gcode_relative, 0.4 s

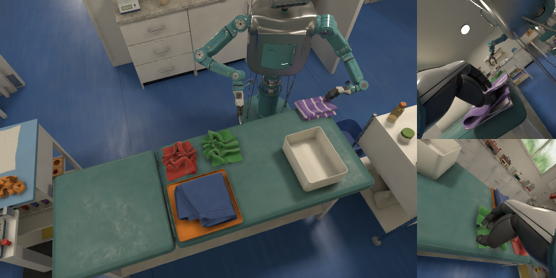R 464 -211 846, 10 1 -99, 99 6 10, 27, tips 15 26 124, 21 68 125, 4 68 125. L 225 368 740, 30 -67 -67, -27 62 -74, 18, tips 15 -30 125, 21 -63 125, 4 -64 125. Base. Camera 1573 -169 2253, -53 -13 -84, -13 99 -7

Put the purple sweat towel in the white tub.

T2 G91 G1 X-4.8 Y11.0 Z0.8 A1.6 B0.5 C0.0 S24.3
T2 M100 (thumb) -0.1 2.0 -0.1
T2 M100 (index) 0.0 -2.3 0.0
T2 M100 (middle) 0.1 -1.6 0.0
